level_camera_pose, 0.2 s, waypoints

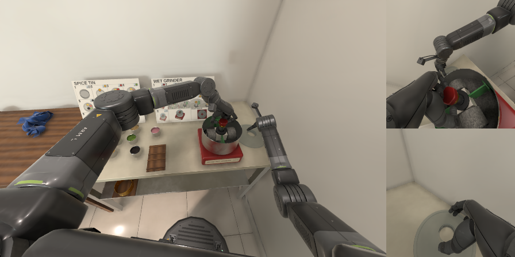R 378 574 544, -19 89 42, 92 1 40, 76, tips 15 1 125, 24 92 126, 6 92 126, -10 40 66, -22 39 60. L 144 448 449, -1 100 0, -100 -1 -8, 29, tips 15 -16 107, 16 -77 108, 6 -45 63, -10 -42 56, -22 -42 51. Base. Head 7 47. Camera 661, 0 73 68, 100 0 0
R595643386481589542592501540076t500500500i500500500m500500500r500500500l500500500 L536612362499600500400499492029t500500500i500500500m500500500r500500500l500500500 B500500500 E500500

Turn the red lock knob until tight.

R595643386481589542592500540076 L536612362500600500409500458029t501500500m500502508r500501504l500502505
